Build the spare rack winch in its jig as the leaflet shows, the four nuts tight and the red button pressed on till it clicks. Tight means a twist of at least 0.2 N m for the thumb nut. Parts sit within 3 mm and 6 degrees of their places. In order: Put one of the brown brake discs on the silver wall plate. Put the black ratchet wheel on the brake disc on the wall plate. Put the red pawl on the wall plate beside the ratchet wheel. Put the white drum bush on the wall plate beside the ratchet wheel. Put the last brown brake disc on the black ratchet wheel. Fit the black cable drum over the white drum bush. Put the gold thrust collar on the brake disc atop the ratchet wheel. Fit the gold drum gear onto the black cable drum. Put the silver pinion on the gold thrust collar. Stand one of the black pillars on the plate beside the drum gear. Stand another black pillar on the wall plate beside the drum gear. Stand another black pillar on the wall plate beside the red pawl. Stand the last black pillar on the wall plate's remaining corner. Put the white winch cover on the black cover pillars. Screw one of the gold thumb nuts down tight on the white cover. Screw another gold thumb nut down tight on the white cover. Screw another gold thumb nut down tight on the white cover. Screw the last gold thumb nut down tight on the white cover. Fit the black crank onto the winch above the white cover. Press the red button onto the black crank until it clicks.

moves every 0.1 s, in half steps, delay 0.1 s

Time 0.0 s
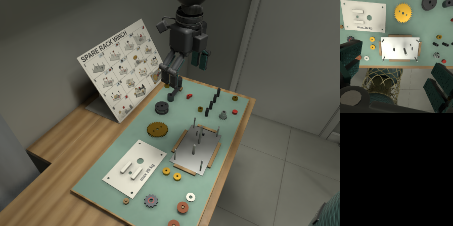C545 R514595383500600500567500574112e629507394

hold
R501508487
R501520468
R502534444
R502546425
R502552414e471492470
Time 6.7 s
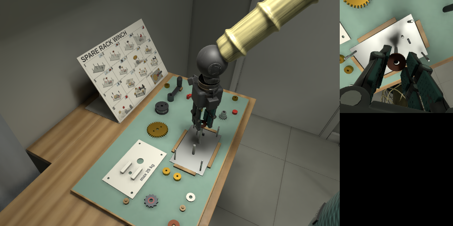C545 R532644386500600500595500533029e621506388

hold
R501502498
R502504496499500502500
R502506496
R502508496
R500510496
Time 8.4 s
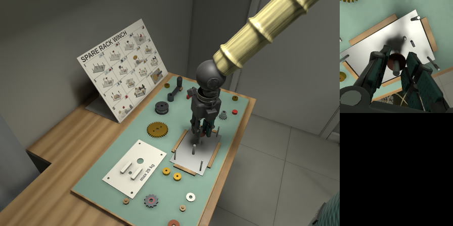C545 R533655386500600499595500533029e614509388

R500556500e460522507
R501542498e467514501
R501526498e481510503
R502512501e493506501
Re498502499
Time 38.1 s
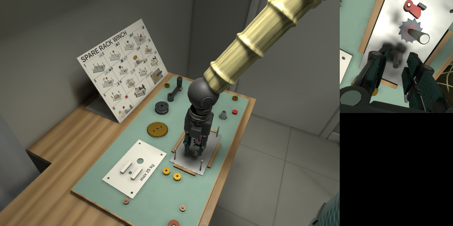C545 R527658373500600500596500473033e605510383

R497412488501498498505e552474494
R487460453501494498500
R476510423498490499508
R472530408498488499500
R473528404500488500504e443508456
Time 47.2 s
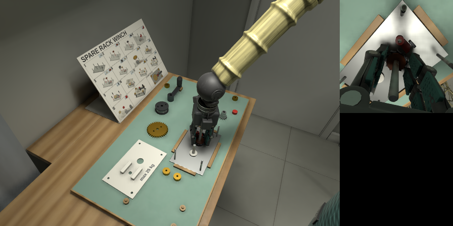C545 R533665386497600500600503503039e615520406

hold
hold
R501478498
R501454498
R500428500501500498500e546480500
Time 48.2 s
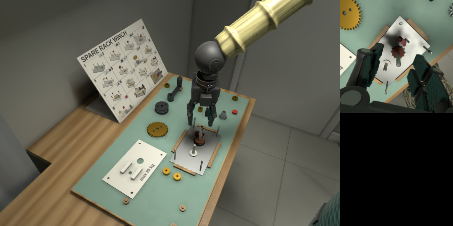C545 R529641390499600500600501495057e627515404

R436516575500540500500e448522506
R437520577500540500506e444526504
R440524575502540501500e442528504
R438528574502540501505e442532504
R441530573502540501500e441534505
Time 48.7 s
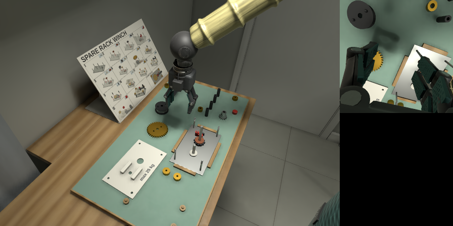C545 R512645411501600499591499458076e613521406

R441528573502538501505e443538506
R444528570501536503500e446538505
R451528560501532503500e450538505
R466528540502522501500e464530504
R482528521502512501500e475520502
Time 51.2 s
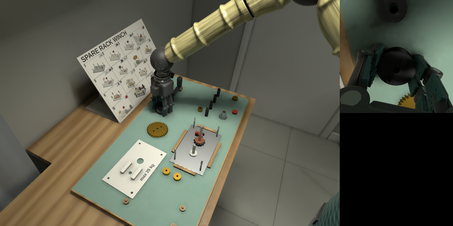C545 R496670431500600500570500428054e590541410

hold
R500476500
R502450496
R511432479500494500500e531460487
R522428459500486500500e541452485
R534440436500478500500e545448480
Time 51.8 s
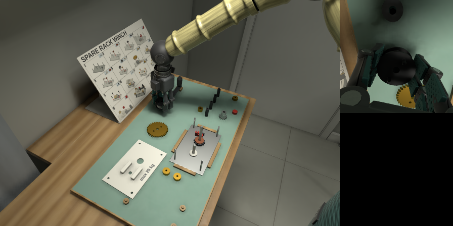C545 R496663430500600500570500429054e594536408

R542458416500470500500e544450477
R545466408501468498500e544454479
R547466409499470497500
R546466411498470499500
R545468408498468499500e543466481
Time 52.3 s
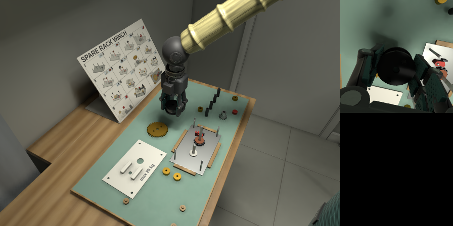C545 R507649410500600501586501448054e607521402

R546472407498468499500e539472484
R549482406499468497500e533474484
R548492407499468497500e526478485
R545506410498470499500e517484485
R531530437498480499500e494498493
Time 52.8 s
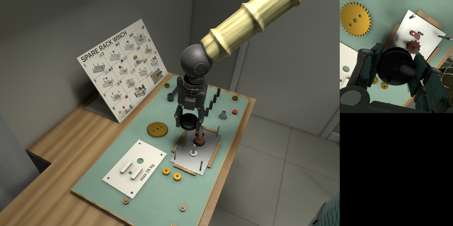C545 R521642385500600501597501476054e617512396

R515552469498490499500e471512501
R503556488498496499500e467518506
R501544498e473514502
R501522498
hold
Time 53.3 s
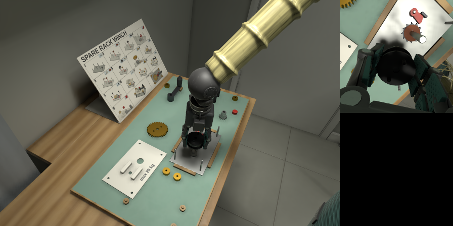C545 R527653373500600500599500490054e611514395

R500498500
hold
hold
R499502502
R497506501
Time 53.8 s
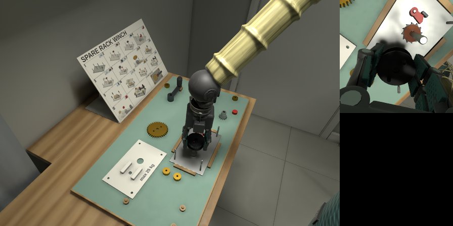C545 R527655373500600500599500490054e611514395

R497508501
R500506500500498500500
R500506500
R500506500
R500504500
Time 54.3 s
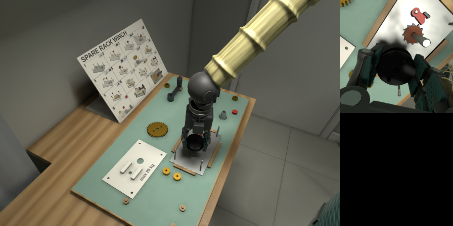C545 R526656374500600500600500490054e609515395

R500502500
hold
hold
R500514500
R500530500
R500538500
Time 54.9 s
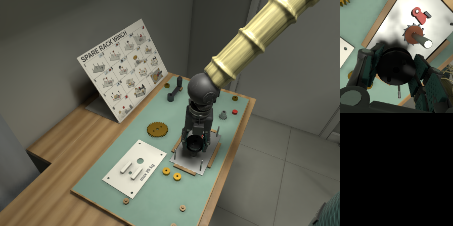C545 R526658374500600500600500490054e608516395

R500536500e476514501
R500526500e481512503
R500516500e487508501
R500508500e494504500
hold
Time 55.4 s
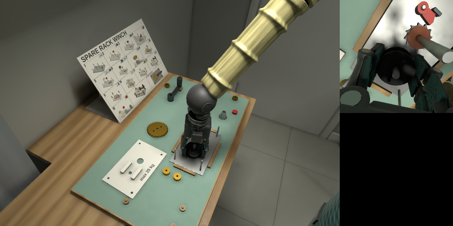C545 R526667374500600500600500490054e602519395

hold
hold
R500500500500500500510
R500500500500500500509
hold
hold
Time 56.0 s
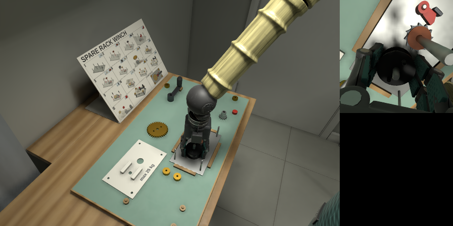C545 R526667374500600500600500490063e602519395

hold
hold
R500476500
R500450500
R503426499e551476502
R502410501e562474507
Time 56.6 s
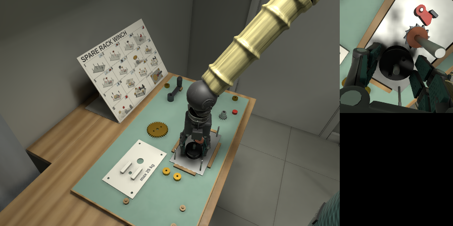C545 R526662374500600500600500490063e606517395

R502406512500498500500e567478511
R505416528500494500494e565486517
R512454559499488497500e555506539
R517490588499482497490e545526558
R517510603500480500500e542536565
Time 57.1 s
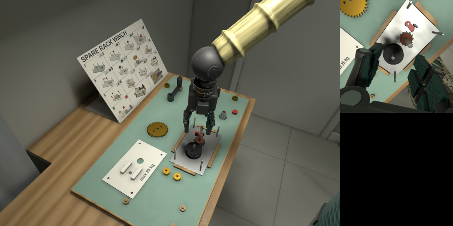C545 R528640381500600500600500495057e623512400

R520512602500480500500e541536563
R520516597501480498500e535538556
R520526597503480499497e530540552
R517534598502480501500e528542551
R517536592500480500500e523544549
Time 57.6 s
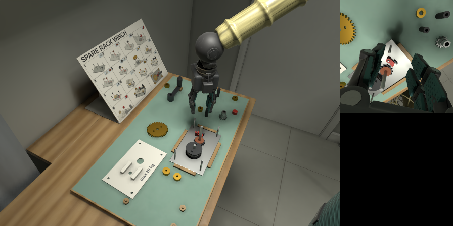C545 R533644409500600500599500515049e634523417

R517536588503482499500e520544545
R515536578503484499500e517540537
R510534554502488501500
R505530528502494501500
R502518510
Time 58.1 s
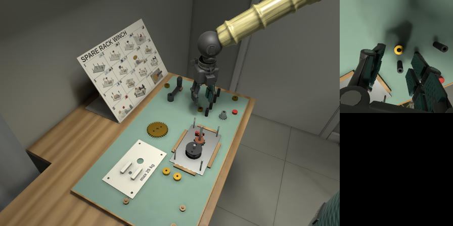C545 R537654431500600499595500531049e639535429

hold
hold
hold
hold
hold
R499498497
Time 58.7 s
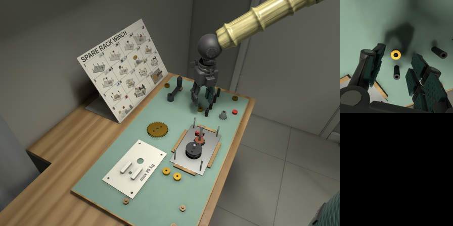C545 R537657432500600500595500531049e639536429

hold
hold
hold
R499516497500500500481
R499534497
R499544497e482518512
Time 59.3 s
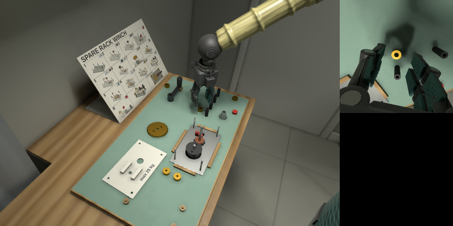C545 R537658431500600500595500531049e638536429

R500542500
R502534501
R500520500
R499510497
hold
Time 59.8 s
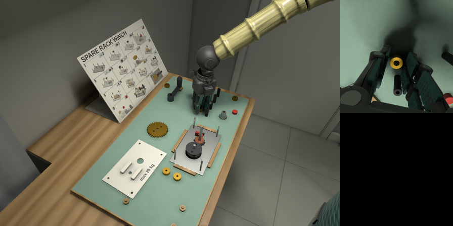C545 R537668432500600500595500531030e634539431

hold
R500498500500500500479
hold
hold
hold
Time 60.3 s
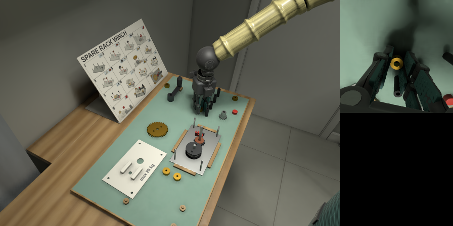C545 R537668431500600500595500531017e634539431

hold
hold
R500478500
R499454497e520484493
R499428491500504500500e528476486
R497418481500510500500e525464476
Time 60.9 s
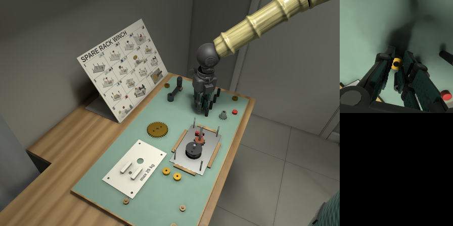C545 R537663431500600500595500531017e636538430

R493432449500524500500e506454461
R490452420500538500500e483444447
R490464407499544497500e474442439
R489466404498544499500e472444434
R489470404498546499500e472446432
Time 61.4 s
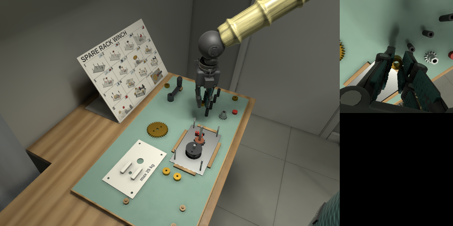C545 R535647416500600500600500505017e636524418

R490472405498546499500e471448429
R489480408499544502500e471452429
R490490415499540502500e470460433
R493502440498528499500e473476452
R494512467498516499500e478492475
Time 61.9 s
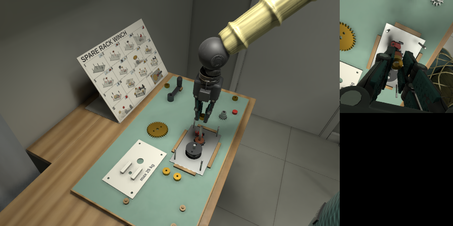C545 R533641390500600501593500463017e628510398

R499512487498508499500e490500493
hold
R500500500499500502500
hold
hold
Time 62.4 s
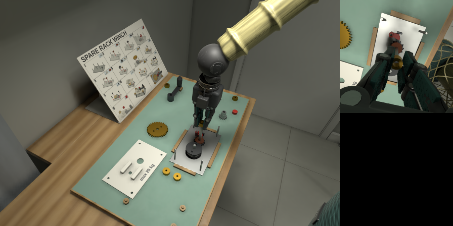C545 R533643386500600500590500456017e625509395

hold
R501502498503500499500
R499506497
R497506497
R498506499
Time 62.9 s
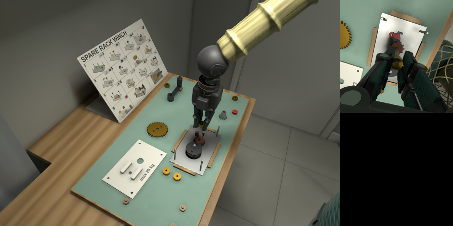C545 R532644385500600501590500456017e624509394

R502508501
R500508500
hold
R500500500
hold
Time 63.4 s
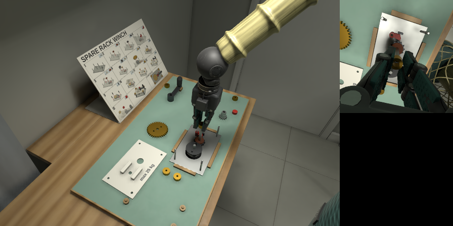C545 R532644386500600501590500456017e622509393

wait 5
R501498498
hold
R500498500
hold
hold
hold
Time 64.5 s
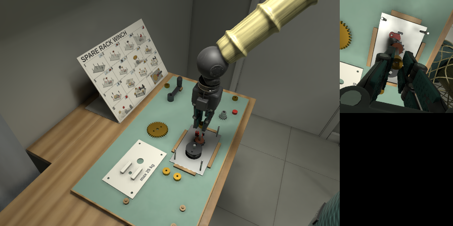C545 R532644386500600501590500456017e623509393

hold
R500502500
R500506500
R501508498
hold
R498502499
hold
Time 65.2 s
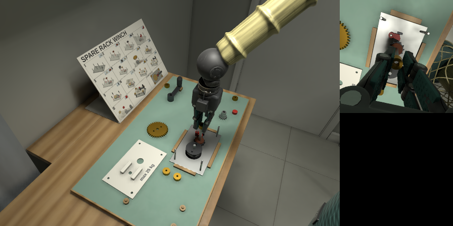C545 R532645386500600501590500456017e622509393

hold
R498516499
R498536499
R498548499
R498550499e465516507
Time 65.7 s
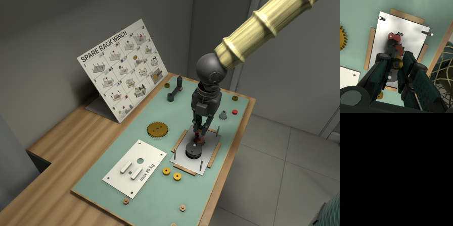C545 R532651386501600500590500456017e619510393

R498548499e466518507
R498546499e468516504
R498534499e476512501
R498518499e485506500
R498508499e494504500
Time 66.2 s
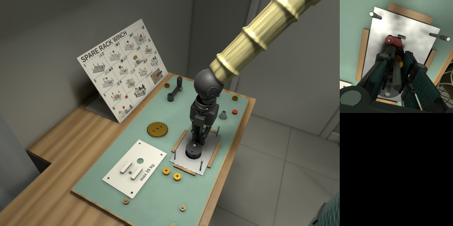C545 R532662386501600500590500456017e611514394

Re498502499
hold
hold
R500500500500500500500
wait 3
R498500499500500500510
hold
hold
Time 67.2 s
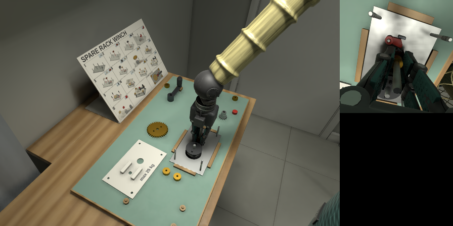C545 R532663386501600500590499456017e610515395

hold
hold
hold
R501478498
R501456498
R501432498e548478499
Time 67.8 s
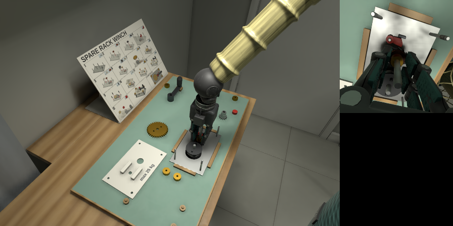C545 R532659386501600500590500456027e611514394

R497418501500502500518e556478500
R480424511499506502500
R458442517499512502540
R433474524498520499532
R417504532499524497540e433526500
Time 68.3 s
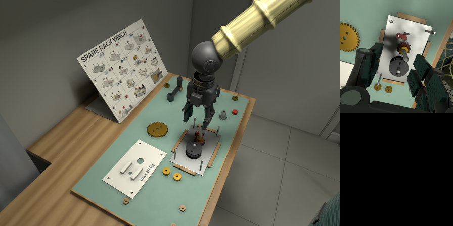C545 R528642387499600500588501452057e621509393

R412526534501526498500e419536501
R416538534502526501515e420538499
R424548531501524503500
R428556526501522503505
R435560525501520503500
